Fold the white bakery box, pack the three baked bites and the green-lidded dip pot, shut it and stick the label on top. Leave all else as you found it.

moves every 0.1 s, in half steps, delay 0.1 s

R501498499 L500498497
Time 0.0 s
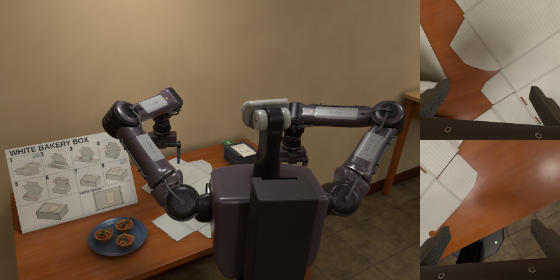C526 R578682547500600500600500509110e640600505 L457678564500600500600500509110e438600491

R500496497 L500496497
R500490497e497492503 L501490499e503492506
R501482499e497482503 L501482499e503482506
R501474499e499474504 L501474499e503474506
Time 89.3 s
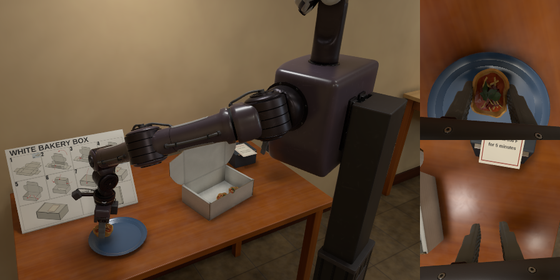C526 R563679594485597517573500568025e645591594 L413705490486599498486500599044e465597445

hold
L520450506500500500497
L539404512
L558404519500510500500
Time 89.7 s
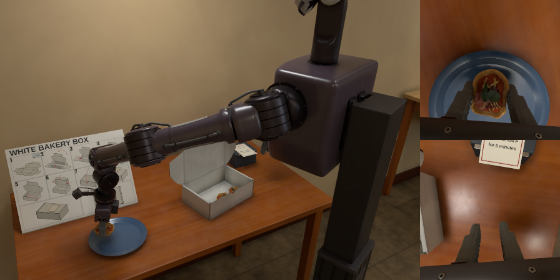C526 R563679594485597517573500568025e645591594 L415699492486599498486500599044e464592439

L573434524499522499500e496466473
L576464527499536499500e497478486
L575486528497548497500e499490499
L576498527496552496500e498496507
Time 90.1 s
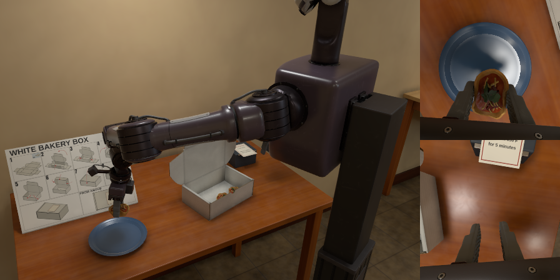C526 R563679594485597517573500568025e645591594 L430686497486599500507501600041e464587434

L579498529496554496500
L580498528497554497500
L580498528497554497500
L582500529496554496500
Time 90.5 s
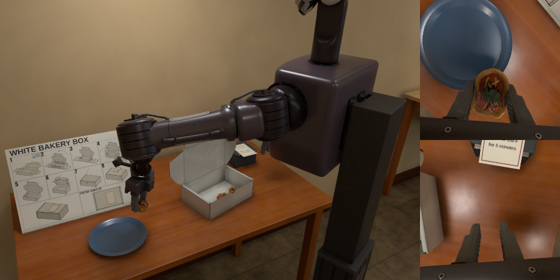C526 R563679594485597517573500568025e645591594 L447686504489599502546503589041e463587436

L583498534496552496500
L583498539497552497500e498502544
L584500544499554496500e499500554
L586498548496554496500e501502561
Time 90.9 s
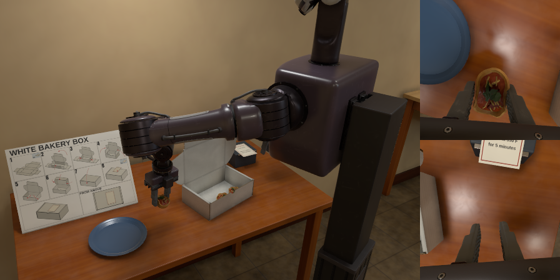C526 R563679594485597517573500568025e645591594 L465687512492600503578504563041e463587444

L587498552496554496500e505504571
L587498552497554497500
L587498552497552497500
L588498551497552497500
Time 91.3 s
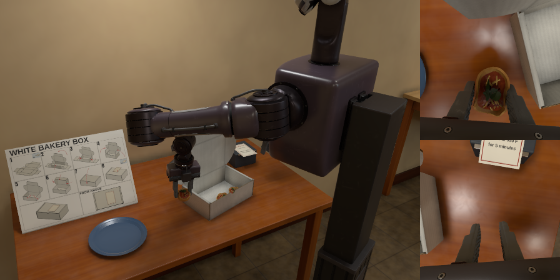C526 R563679594485597517573500568025e645591594 L484686524496600503597503526041e465589460

L584500549497552497500
L573508543497550497500e527502574
L560524536497544497500
L538562525500526497500
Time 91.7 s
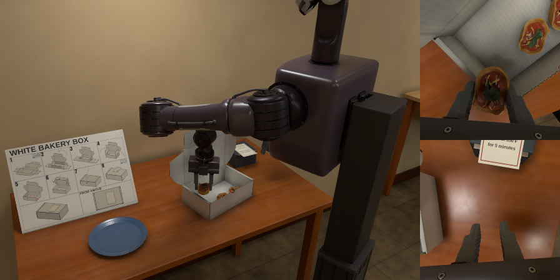C526 R563679594485597517573500568025e645591594 L501688535499600501599501487041e471590476

L518596513500508497500
L504586504
L499558499
L499538496
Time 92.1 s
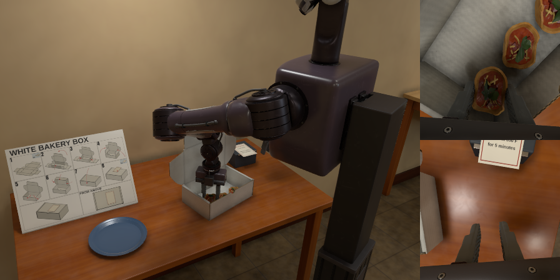C526 R563679594485597516573500568025e644591595 L505705538501600500598499479041e476600480

L501528496501500501519
L501514499e506504506
L500504497e503498506
Le501496504
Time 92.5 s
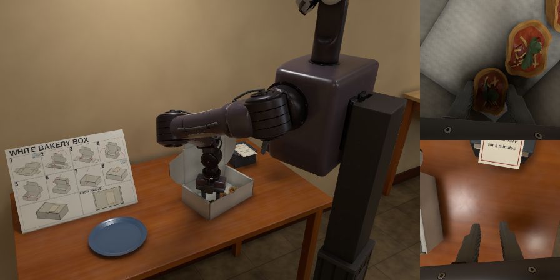C526 R563679594485597516573500568025e645591594 L505711538500600500598500479041e477602481

L500498497
hold
hold
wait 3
L499500496
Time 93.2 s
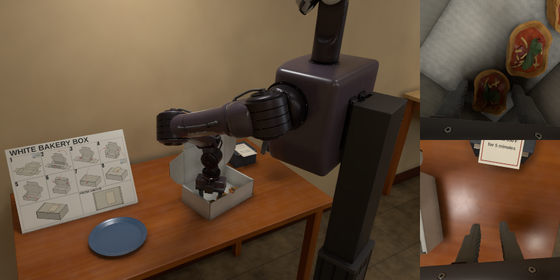C526 R563679594485597516573500568025e645591594 L505711538500600500598500480060e477601481

hold
hold
hold
R522502543501506501540 L500452497
R545504587503512503540 L500404497
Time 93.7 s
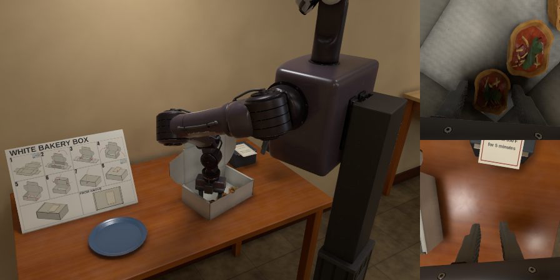C526 R564679595485597516573500568025e646589594 L505710538500600500598500480060e476600480

R557504604504514501540 L501386499
R555504605506512503540 L503396497e480446494
R552504605506512503530 L500434497
R552504603504514501500
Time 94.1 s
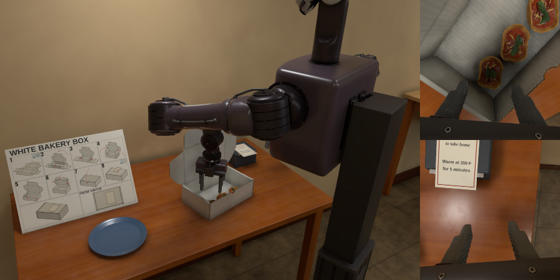C526 R576681619485597521580499560064e653582591 L505687538500600501598500480060e471589478

R552504603504514501500
R552504603506514503500
R552504603506514503500
R554504601506512503500
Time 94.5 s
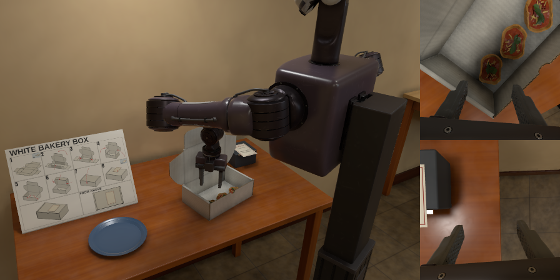C526 R587682642486596525586499552072e654581590 L505687538500600500598500480060e471589478

R552504600504512504500 L500498497
R552504603506514503500
R552504603504514501500
R548504593504512501500e457532522
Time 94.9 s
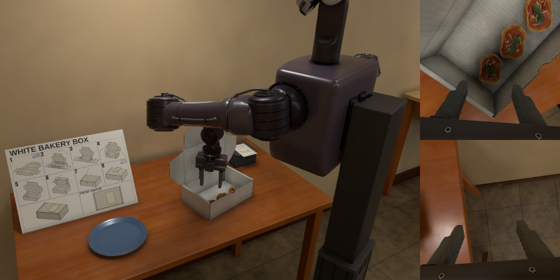C526 R598684666486595530590500543072e650586593 L505686538500600500598500480060e471589478

R529500556504508501500
R511496517
hold
L500498494
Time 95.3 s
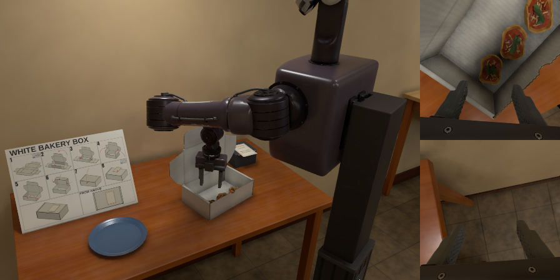C526 R604685676487594531592500539072e647588594 L505687538500600500598500480060e471589478

hold
hold
R497498497
hold
